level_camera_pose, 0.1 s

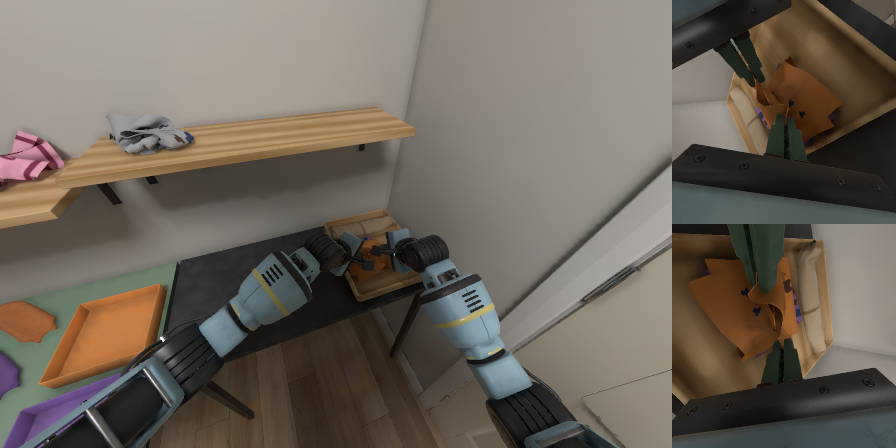R 152 524 467, -22 69 69, -19 -72 67, 3. L 68 527 443, 47 70 53, -50 71 -50, 3. Base. Head 0 42. Camera 596, 0 67 74, 100 0 0
R538631367478569569481428567003 L517632361547570553450571450003 B500500500 E500500

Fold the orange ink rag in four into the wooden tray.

R539632366478570568480429567004 L517633359546571553451571449004
